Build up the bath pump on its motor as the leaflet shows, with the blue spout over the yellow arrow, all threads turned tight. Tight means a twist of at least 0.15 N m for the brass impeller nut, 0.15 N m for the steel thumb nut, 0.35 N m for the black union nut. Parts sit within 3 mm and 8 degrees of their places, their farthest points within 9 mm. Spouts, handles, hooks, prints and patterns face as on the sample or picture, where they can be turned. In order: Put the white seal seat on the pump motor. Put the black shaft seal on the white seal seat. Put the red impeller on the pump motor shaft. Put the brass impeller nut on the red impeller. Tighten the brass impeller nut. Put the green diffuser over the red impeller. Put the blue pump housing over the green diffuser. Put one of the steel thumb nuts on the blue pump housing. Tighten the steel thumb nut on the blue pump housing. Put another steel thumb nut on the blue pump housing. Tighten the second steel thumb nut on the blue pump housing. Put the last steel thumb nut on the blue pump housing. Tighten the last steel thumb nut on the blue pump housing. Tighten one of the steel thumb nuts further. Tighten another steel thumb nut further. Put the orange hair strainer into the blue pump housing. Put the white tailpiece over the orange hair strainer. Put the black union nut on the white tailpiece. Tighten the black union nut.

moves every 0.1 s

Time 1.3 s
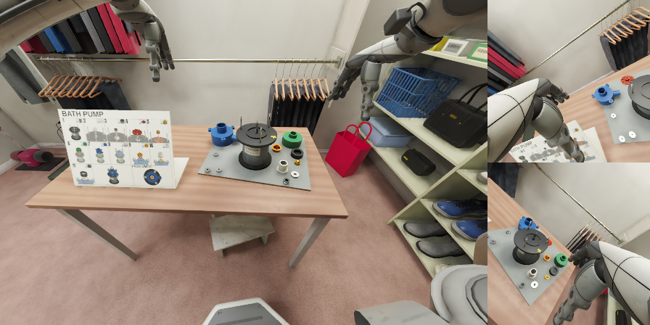C543 R567541351500600500486500599104t509490633i525612635m507613635r489613631e640534297 L448528375500600500514500401104t509510633i525388635m506387635r489387631e386516301

R499499499 L499499499
R499497499 L499498498
R499493498e499495502 L499493498e501495501
R499486498e499488501 L499487498e501488501
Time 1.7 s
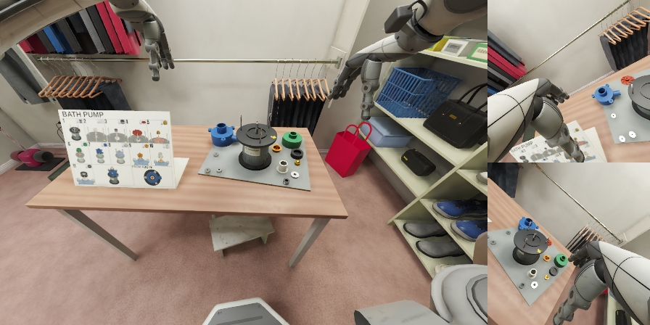C543 R567541350500600500486500599104t509490633i525612635m507613635r489613631e640535297 L448527374500600500514500401104t509510633i525388635m506387635r489387631e386517301

R499480498e499482502 L499480498e501482501
R499475498e498480503 L499475498e502479502
R499473499e498478504 L499473499e502478502
R500474499e498478503 L499475499e502478502
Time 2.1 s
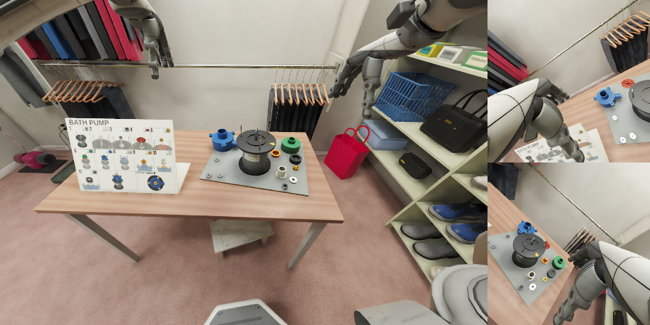C543 R567540351500600500486500599104t509490633i525612635m507613635r489613631e639535297 L448526374500600500514500401104t509510633i525388635m506387635r489387631e387517301

R499477499e499479502 L499477499e501479501
R499478498e499480502 L499478499e501479501
R499477498e499479502 L499477499e501479501
R499478499e499480501 L499478498e501480501
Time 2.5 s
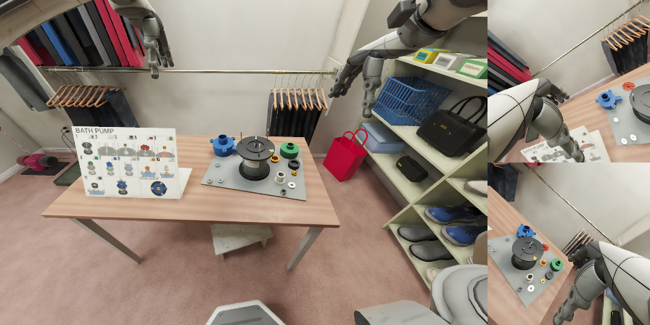C543 R567539350500600500486500599104t509490633i525612635m507613635r489613631e639535297 L448526375500600500514500401104t509510633i525388635m506387635r489387631e387516301

R499480499e499482502 L499480498e501482501
R499481499e499483502 L499481498e501483502
R499479499e499481502 L499480499e501481502
R499479498e499480502 L499479499e501480502
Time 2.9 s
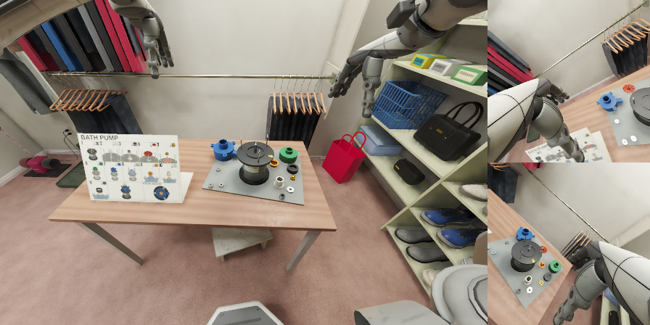C543 R567540351500600500486500599104t509490633i525612635m507613635r489613631e639535297 L448526375500600500514500401104t509510633i525388635m506387635r489387631e387517301

R499477498e499479502 L499477498e501479501
R499477498e499480502 L499477498e501479501
R499478498e499480502 L499478498e501480501
R499479499e499481502 L499479499e501481502
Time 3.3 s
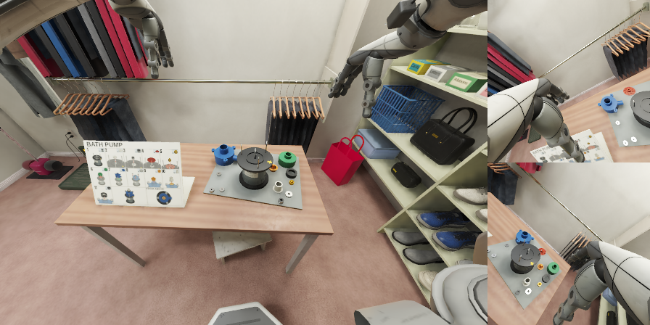C543 R567540350500600500486500599104t509490633i525612635m507613635r489613631e639535297 L448526374500600500514500401104t509510633i525388635m506387635r489387631e387516301

R499481499e500481501 L499482499e500482502
R499486499e501485500 L499487498e499486501
Le499493501
hold
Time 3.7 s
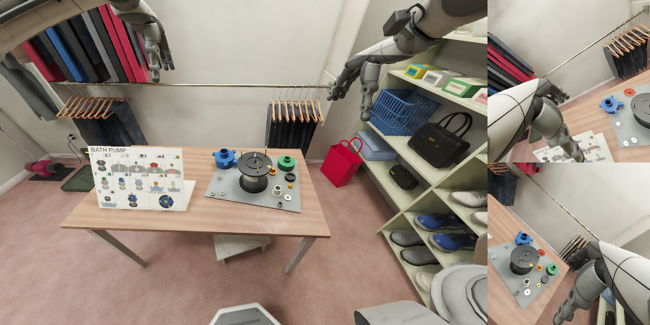C543 R567542351500600500486500599104t509490633i525612635m507613635r489613631e640534296 L448528374500600500514500401104t509510633i525388635m506387635r489387631e386517301

L499499499
hold
hold
hold
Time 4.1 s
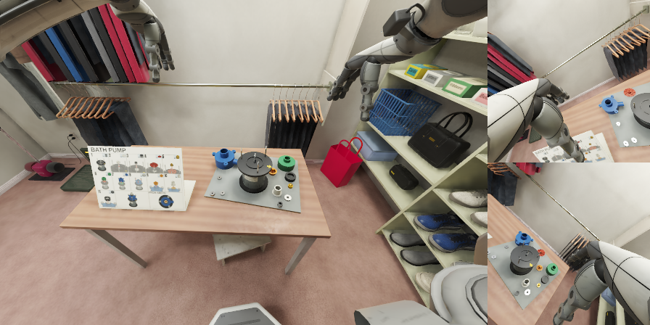C543 R567542351500600500486500599104t509490633i525612635m507613635r489613631e640534296 L448528374500600500514500401104t509510633i525388635m506387635r489387631e386516301

B505497493
B513492479
B524485462
B532478447
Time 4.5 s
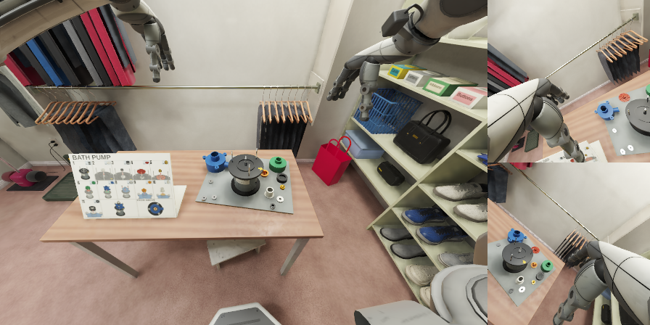C543 R567541351500600500486500599104t509490633i525612635m507613635r489613631e639534299 L448528375501600500514500401104t509510633i525388635m506387635r489387631e385517299

B539473436
R506501501 B543470430
B544470428
B542471430
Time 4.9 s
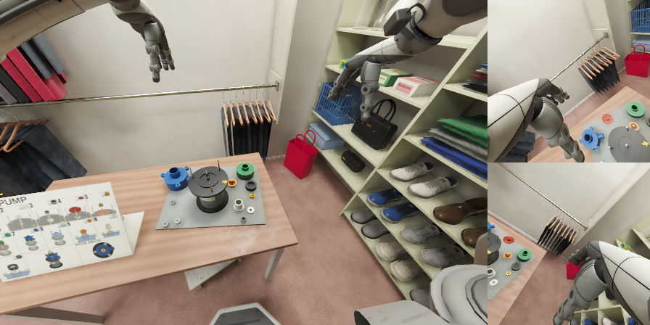C543 R567542350500600499486500599104t509490633i525612635m507613635r489613631e637534296 L448528374500600499514499401104t509510633i525388635m506387635r489387631e383516294

B538474436
B532478446
B524484460
B514491477
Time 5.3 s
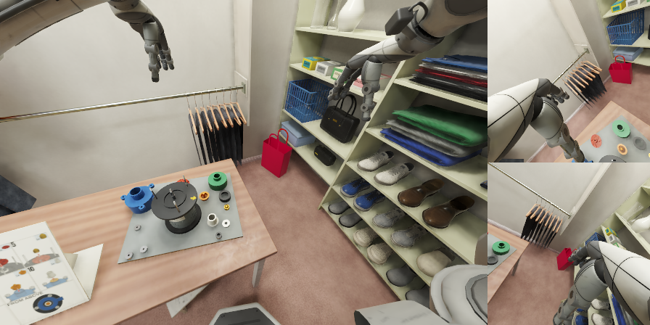C543 R567542350499600499486500599104t509490633i525612635m507613635r489613631e638534295 L447528374499600499514499401104t509510633i525388635m507387635r489387631e383516297

hold
hold
hold
hold
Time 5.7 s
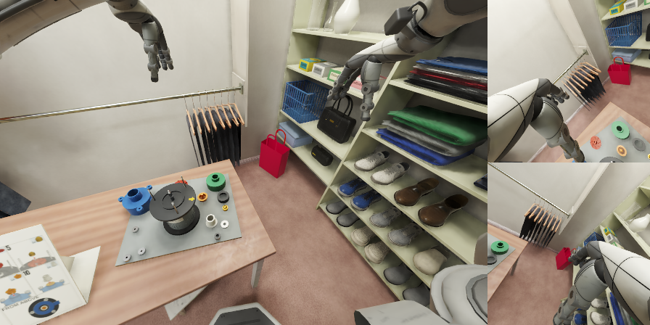C543 R567541350500600500486500599104t509490633i525612635m507613635r489613631e641534297 L447528374500600500514500401104t509510633i525388635m506387635r489387631e386516301

hold
hold
hold
hold
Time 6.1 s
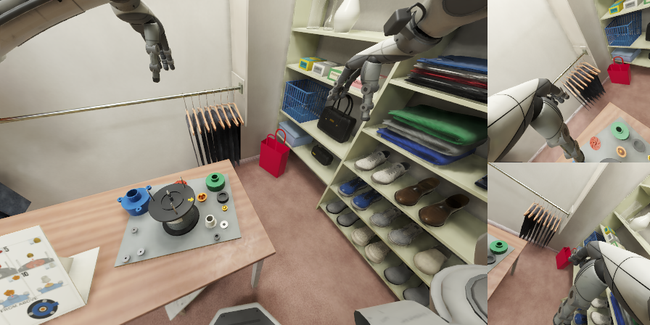C543 R567542350500600500486500599104t509490633i525612635m507613635r489613631e640534296 L448528374500600500514500401104t509510633i525388635m506387635r489387631e386516300

hold
hold
hold
Lr500501500
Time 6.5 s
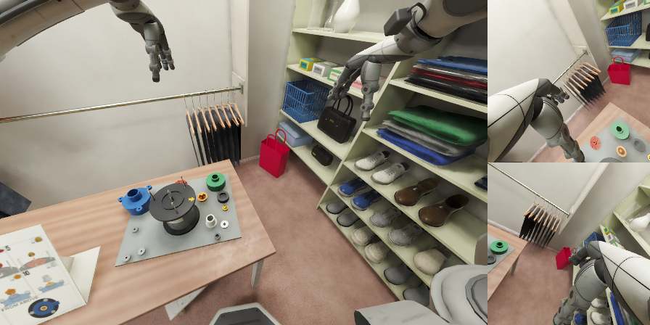C543 R567541351500600500486500599104t509490633i525612635m507613635r489613631e640534296 L448528374500600500514500401104t509510633i525388635m506387635r489387631e386516301

Lr499519501
Li501500500r499551488
Lr500567456
Lr501549446
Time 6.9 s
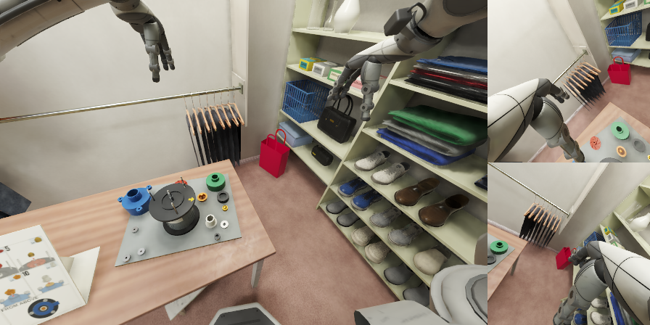C543 R567541350500600500486500599104t509490633i525612635m507613635r489613631e640534296 L448528374500600500514500401104t509510633i526388635m506387635r488450606e386516301

Lr502520457
hold
Lr501501493
L499500498501501500500t500497501i500502501m500501500r500499495
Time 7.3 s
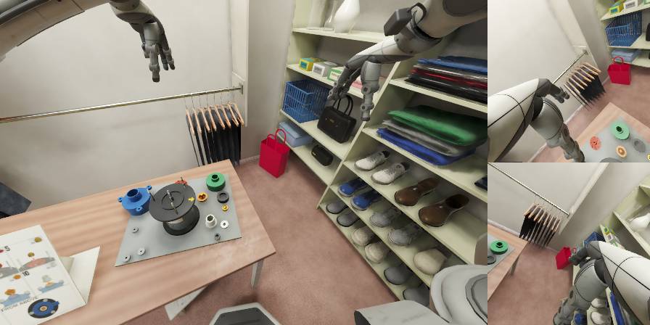C543 R567541350500600500486500599104t509490633i525612635m507613635r489613631e640534296 L448528374500600500514500401104t509510633i526388635m506387635r490458575e386516301

L502505496505505502500t501493501i500506501m500505500
L506510494511509503500t502490501i500509501m500508500
L509513495514512503500t502489500i500509500m500511500
L509514498514513502500t502491499i500503498m500511500
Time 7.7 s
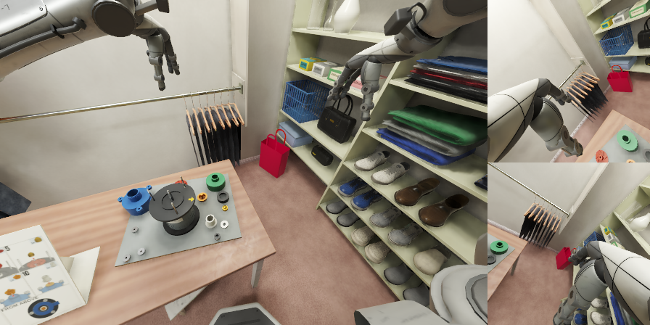C543 R567541350500600500486500599104t509490633i525612635m507613635r489613631e640534296 L450532374497599515500515401084t511498634i525400638m506397635r489457572e382521299

L510514501514514500500t501491500m500511500
L512514504514514499500t501491500i500502498m500511500
L513513506514515498500t502490500i500506500m500511500
L514512507514515498500t502490500i500510500m500511500
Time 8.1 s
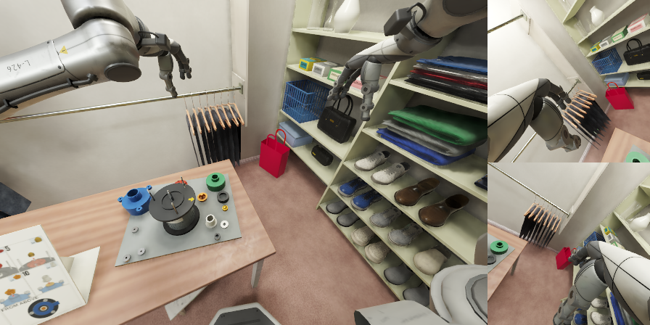C543 R567541351500600500486500599104t509490633i525612635m507613635r489613631e640534296 L456538377502594535481534408064t512487634i525404635m506411635r489457572e377531297

L514511507513515498500t502490500i500511500m500511500
L515511507513515498500t500497500i500511500m500505500
L516510507513515498500t500498500i500510500m500504500
L518510506512515498500t500498500i500505500
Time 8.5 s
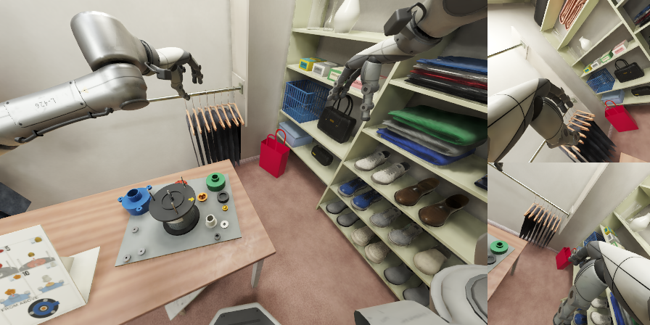C543 R567541351500600500486500599104t509490633i525612635m507613635r489613631e640534296 L464542381513586550463551422047t513481634i525417635m506419635r489457572e374542296

L519511504512516498500t500499500i500501500
L519512503512516499500t501484498i499507499m500508498r500500498
L519513501511517500500t500499500i500502500m501500500r500500499
L519513499511517501500t500491498i500505499m500504499r500500499
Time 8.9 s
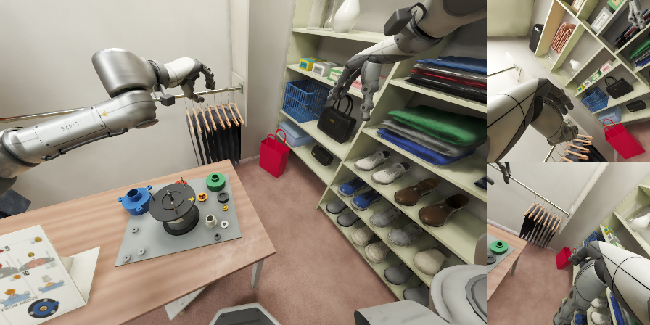C543 R567541350500600500486500599104t509490633i525612635m507613635r489613631e640534296 L471546383524578557449561439033t515472633i525422635m507424634r489456571e374553296

L520515496511517501500t499507501i501498501m500496501r500500501e502517500
L521517494510517502500e500514499
L520519492509517503500t499506501
L519521490509517504500i500499500
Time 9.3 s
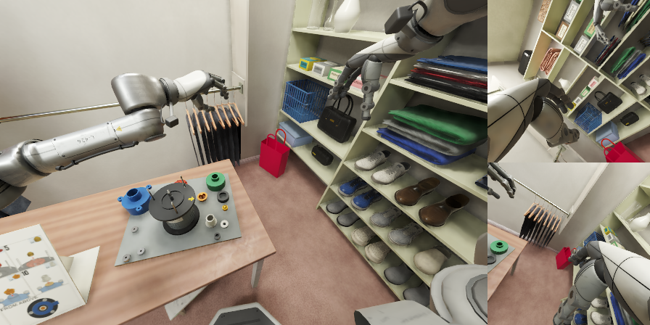C543 R567541351500600500486500599104t509490633i525612635m507613635r489613631e640534296 L482553381537570561433566466042t514479634i526420636m507420635r489457571e374558296

L518521488508517504500
L518524486508518505500
L518526484507518506500
L516528483507518506500
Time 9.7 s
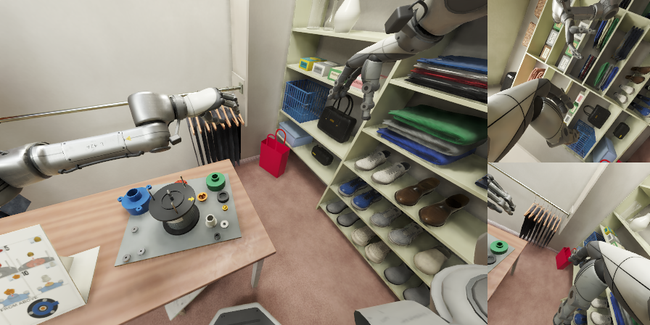C543 R567541350500600500486500599104t509490633i525612635m507613635r489613631e640534296 L490564376547566558422562491043t514479634i526420636m507420635r489456571e374556296

L514530482506518507500
L512531482505517508500
L510531481504517508500
L509533480504517509500
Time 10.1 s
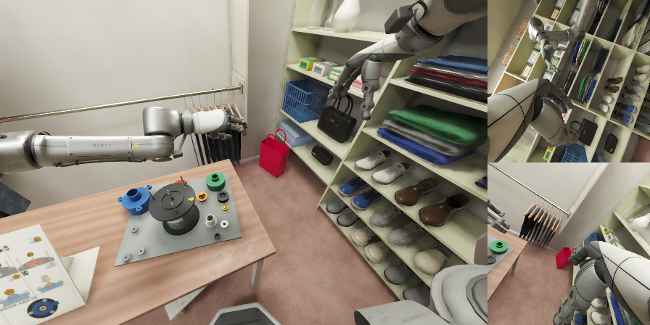C543 R567541350500600500486500599104t509490633i525612635m507613635r489613631e640534296 L495577368554567551417554516043t514479634i526420636m507420635r489456571e376544298

L507533481504517509500
L505534480504517510500
L502535480503517511500
L501535480502517511500
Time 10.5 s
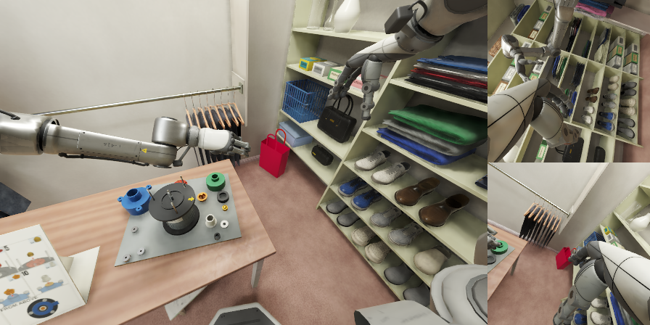C543 R567541350500600500486500599104t509490633i525612635m507613635r489613631e640534296 L497592360555572542417540539043t514479634i526420636m507420635r489456571e383532303

L499534481502517511500
L498534481502517511500
L496534481501517512500
L495533482501516512500
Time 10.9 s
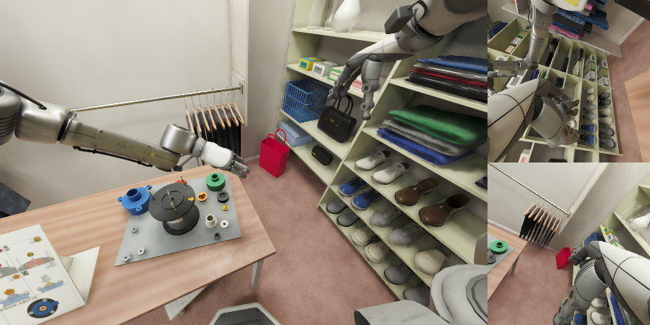C543 R567541350500600500486500599104t509490633i525612635m507613635r489613631e640534296 L496607352552579531424526560043t514479634i526420636m507420635r489456571e393525309

L494532483501516512500
L493532484501516512500
L491531485500516513500
L490530485500515513500
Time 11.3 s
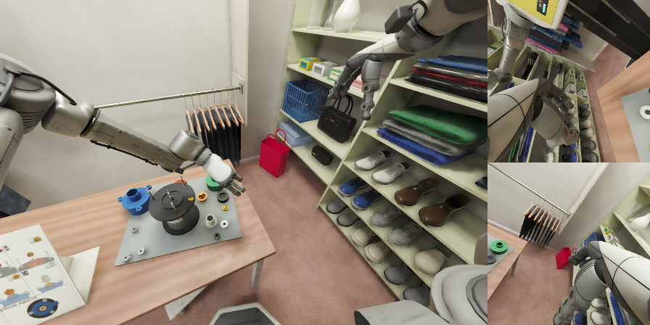C543 R567541350500600500486500599104t509490633i525612635m507613635r489613631e640534296 L493621346544587521436514576043t514479634i526420636m507420635r489456571e404523314

L489528486500515513500e527504513
L489528487499515513500e522512512
L488527488499516513500e521517512
L488527489499516513500e522517511
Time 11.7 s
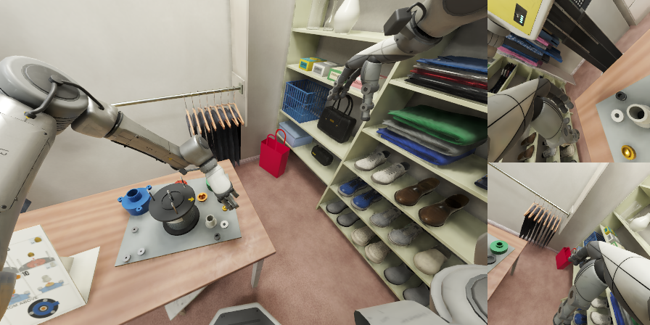C543 R567541350500600500486500599104t509490633i525612635m507613635r489613631e640534296 L488633340532594512453504588043t514479634i526420636m507420635r489456571e413527319

L489525491498515513500e524518511
L489525491498514514500e523520510
L490524492498514514500e523521509
L491523493498514514500e524526509
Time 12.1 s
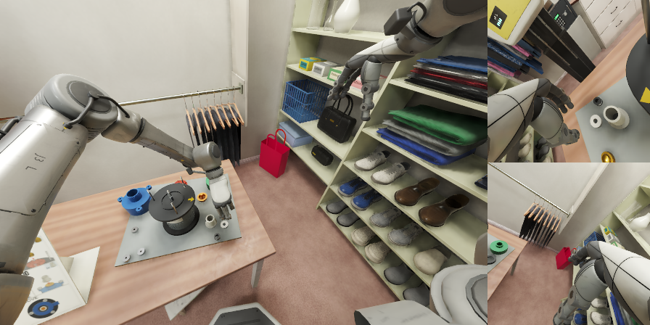C543 R567541350500600500486500599104t509490633i525612635m507613635r489613631e640534296 L483644337515599505472500596043t514479634i526420636m507420635r489456571e421534323

L493522495497513514500e527525508
L495521496497512513500e528526507
L498513497498508509500
hold
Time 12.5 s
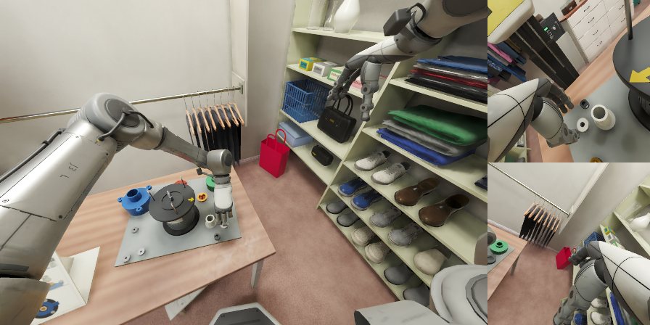C543 R567542350500600500486500599104t509490633i525612635m507613635r489613631e640534296 L480651336500600500486500599043t514479634i526420636m507420635r489456571e430543325

hold
L499499499
L499501499
Re499502502 L499509498e499515500
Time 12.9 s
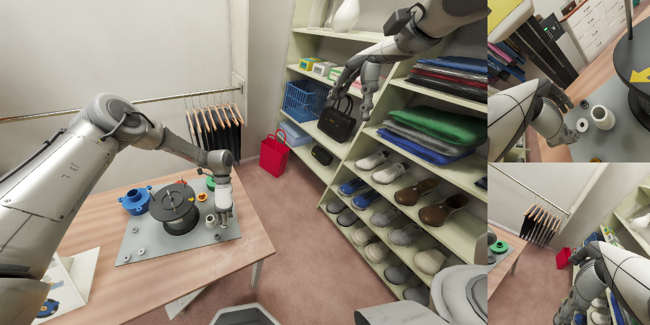C543 R567542350500600500486500599104t509490633i525612635m507613635r489613631e640534296 L480652336500600500486500599043t514479634i526420636m507420635r489456571e431543325

L500518497499500500500e497528500
L500524497498500499500e495537499
L499526496498500499500e497537498
L499526497
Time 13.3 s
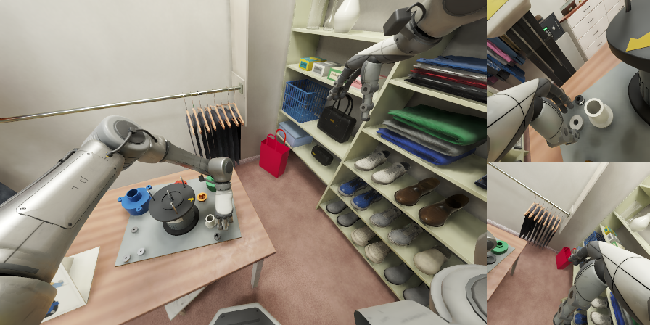C543 R567542350500600500486500599104t509490633i525612635m507613635r489613631e640534296 L480662335501600497486503599043t514479634i526420636m507420635r489456571e429555325

L499522498
L499515498500500500500
hold
hold
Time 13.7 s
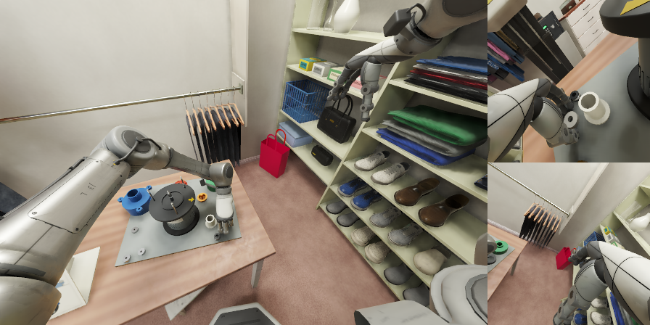C543 R567542350500600500486500599104t509490633i525612635m507613635r489613631e640534296 L480667335500600497486503599043t514478634i526420636m507420635r489456571e430561325

hold
L500501499
L500502499
hold
L499503498
hold
Lt500501501
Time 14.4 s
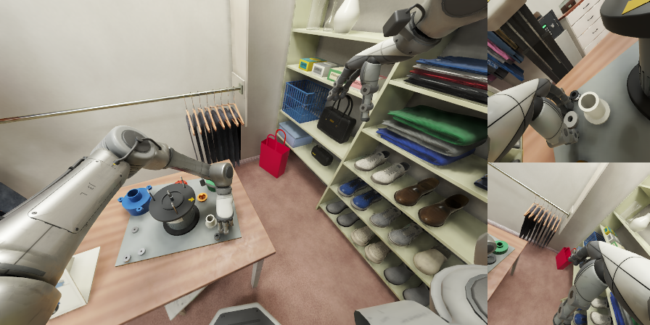C543 R567542351500600500486500599104t509490633i525612635m507613635r489613631e640534296 L480667335500600498486502599042t514478634i526420636m507420635r489456571e430561325

L499502499t500500501i500503500m500502500
L499501499t501496501i500506500m500505500
L500500498t501493500i500509500m500508500
L500500498t502490500i500506500
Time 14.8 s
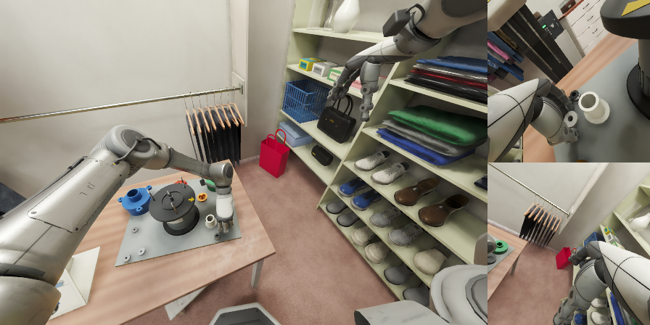C543 R567542351500600500486500599104t509490633i525612635m507613635r489613631e640534296 L480667335500600498486502599034t514477635i526426636m507426635r489456571e430560325

Lt501494500i500506500m500505500
Lt501493500i500504500m500505500
Lt501492499
Lt501494499m500500499
Lt501496499i500497500m500496500
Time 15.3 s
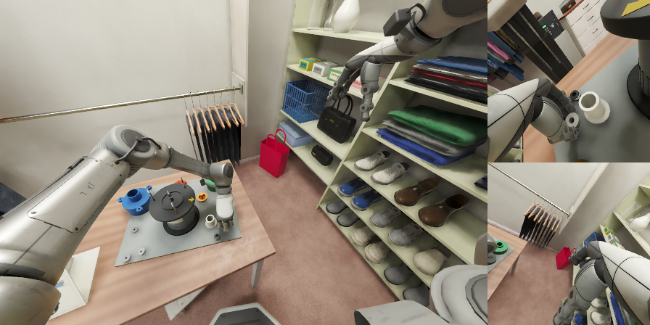C543 R567542350500600500486500599104t509490633i525612635m507613635r489613631e640534296 L480667335500600498486502599028t514475635i526431636m507430635r489456571e430560325

Lt500502499i500491500m500491500
Lt499505499i500488499m500489500
Lt499506499i500490500
L499500498
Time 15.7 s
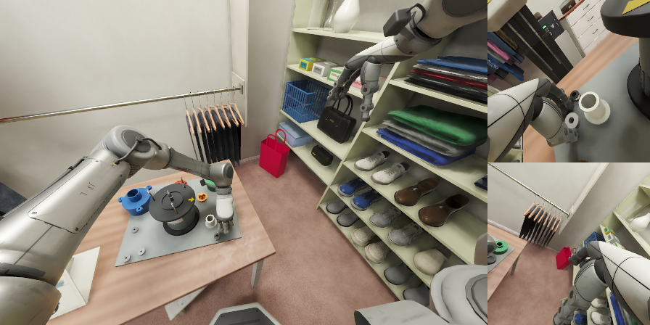C543 R567542350500600500486500599104t509490633i525612635m507613635r489613631e640534296 L480667335500600497486503599042t514478634i526420635m507419635r489456571e430561325

Lt499505500i500498500
Lt499505500
hold
Lt499505500
L499498499
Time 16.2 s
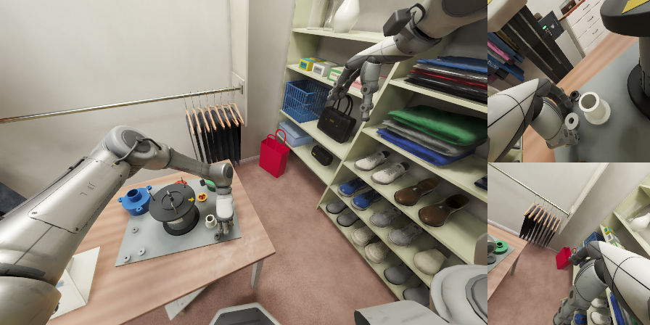C543 R567542350500600500486500599104t509490633i525612635m507613635r489613631e640534296 L480667335501600497486503599047t513481634i526418635m507418635r489456571e430561324

L499489499t499503501
L499478499t500500501
L499473499t500497500
L500476498
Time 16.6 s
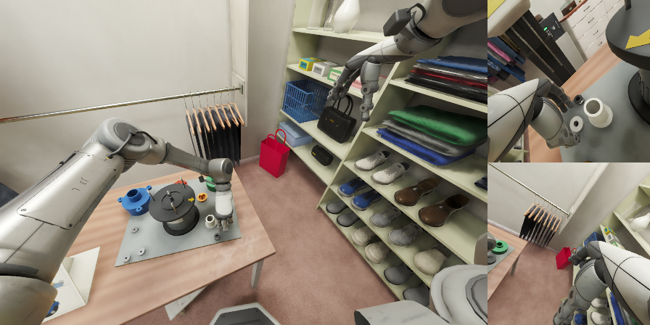C543 R567542350500600500486500599104t509490633i525612635m507613635r489613631e640534296 L480662335501600497486503599049t513484634i526418635m507418635r489456571e428555325

L500485499
hold
hold
hold
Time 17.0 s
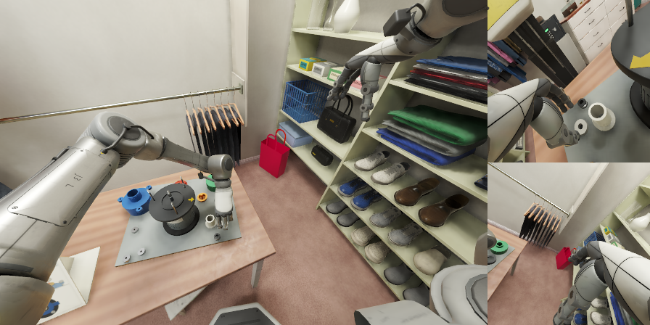C543 R567542350500600500486500599104t509490633i525612635m507613635r489613631e640534296 L480657335501600497486503599047t513481634i526418635m507418635r489456571e428552325

hold
hold
L499499498
hold
hold
L499499498
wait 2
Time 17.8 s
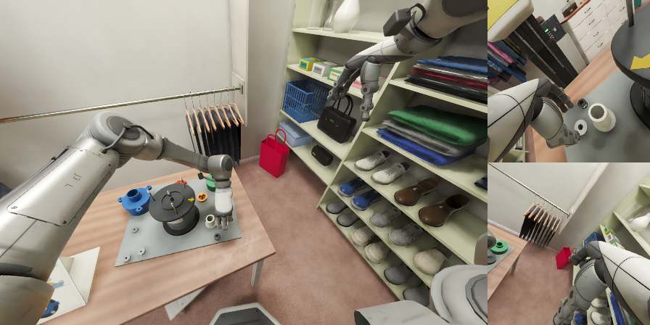C543 R567542350500600500486500599104t509490633i525612635m507613635r489613631e640534296 L480657334501600497486503599047t513481634i526418635m507418635r489456571e427552325

L499510501
L498521503t500491499i499504499m500504499r500500499
L498527502t500499500i500501500m500501500r499500500
L499524501t500495500i500503500m500502500r500500499
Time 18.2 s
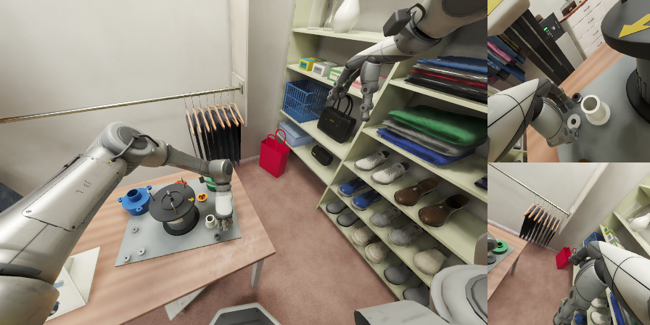C543 R567542350500600500486500599104t509490633i525612635m507613635r489613631e640534296 L480665335501600497486504599041t514477634i525420635m507420635r489457571e429559324

L499515499t500502501i500500501m500499501r500500501
hold
Lt499503500i500499500
hold
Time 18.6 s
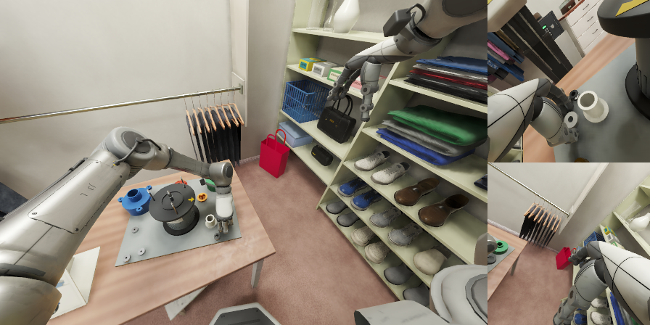C543 R567542350500600500486500599104t509490633i525612635m507613635r489613631e640534296 L480667336501600497486503599041t514477634i525420636m507419635r489457572e430562325

L499501499t500499500i500503500m500502500
L499499499t501495501i500506500m500505500
L499498498t501492501i500510500m500509500
Lt501491500i500506500m500510500
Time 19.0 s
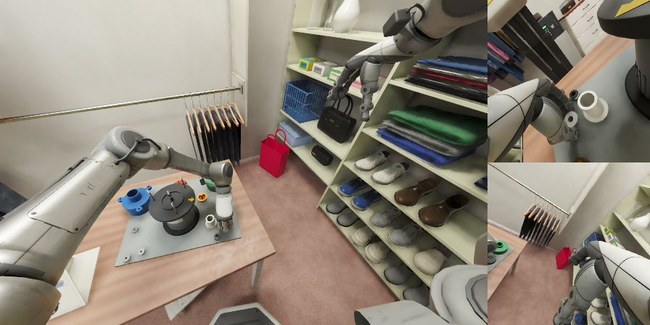C543 R567542350500600500486500599104t509490633i525612635m507613635r489613631e640534296 L480667335501600497486503599030t515473635i526427636m507426636r489456572e430561324

L499499498t501494500i500505500m500505500
Lt500498499i500501499m500501499
Lt501492498i500503499m500503498r500500498
L499497499t501485496i499506498m500506497r500500497
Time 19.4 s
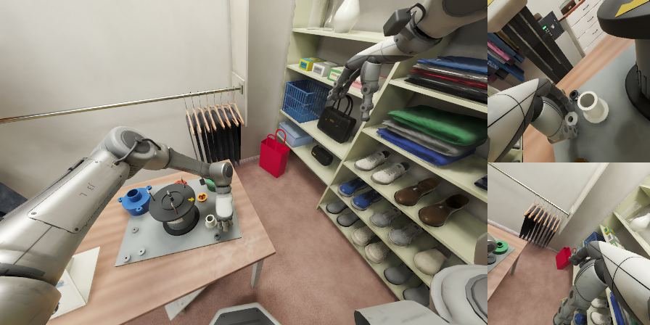C543 R567542350500600500486500599104t509490633i525612635m507613635r489613631e640534296 L480667335501600497486503599026t515471634i526429635m507428635r489456571e430561324

L499487499t501487497i499505499r500500497
L499474499t501488497i499505499r500500497
L499460499t501489497r500500497
L499451499t501489497r500500497e493463501
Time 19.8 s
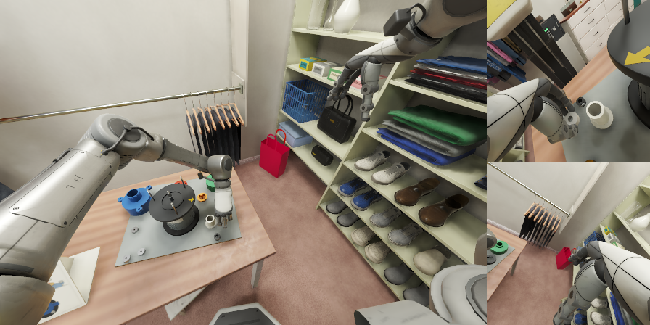C543 R567542350500600500486500599104t509490633i525612635m507613635r489613631e640534296 L480658335501600497486503599025t515470634i526429635m507428635r489456567e427554325

L498447499t500488497i499506499m500507498r500500497e492460499
L496445499500501500500t501487496i499507498r500499497e491461497
L494445500t501485496i499508498m500509497r500499497e491462495
L492445500500502500500t501484496r500499497
